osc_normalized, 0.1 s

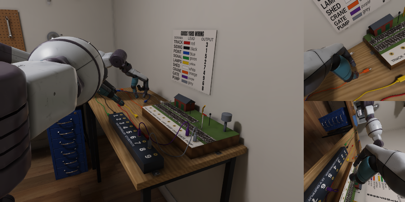R 621 -87 182, 67 1 -75, -1 100 0, 17, tips 21 32 154, 23 84 155, 9 55 92. L 854 242 76, -1 -8 -100, -100 1 1, 9, tips 21 -37 153, 24 -79 155, 8 -54 93. Base. Camera 417 -832 445, 41 85 -33, 90 -43 1

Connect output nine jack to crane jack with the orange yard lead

[0.000, 0.000, 0.000, 0.000, 0.000, 0.000, 0.71, 0.000, 0.000, 0.000, 0.000, 0.000, 0.000, 0.000, 0.000, 0.000, -0.003, -0.023, -0.028, 0.000, 0.000, 0.000, 0.84, 0.000, 0.000, 0.000, 0.000, 0.000, 0.000, 0.000, 0.000, 0.000, 0.000, 0.000, 0.000]
